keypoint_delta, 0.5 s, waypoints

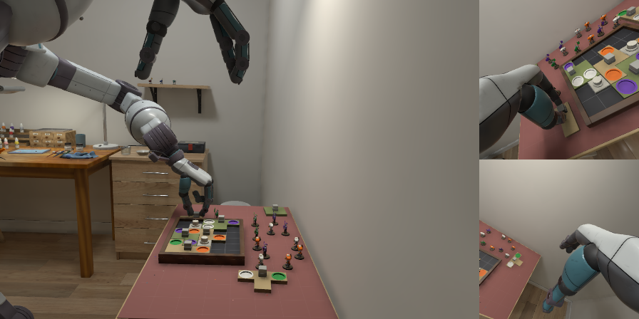R -77 -33 530, 0 100 0, 100 0 1, 119, tips 21 -14 152, 30 130 154, 6 130 155. L -124 368 1011, 0 100 1, -100 0 -1, 4, tips 21 -40 153, 24 -76 155, 9 -54 92. Base. Camera 1181, 1 19 98, 100 -3 0

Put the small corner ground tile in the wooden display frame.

R500500500 L500481500504500500495500500t500496499i500504499m500500495 B500500500
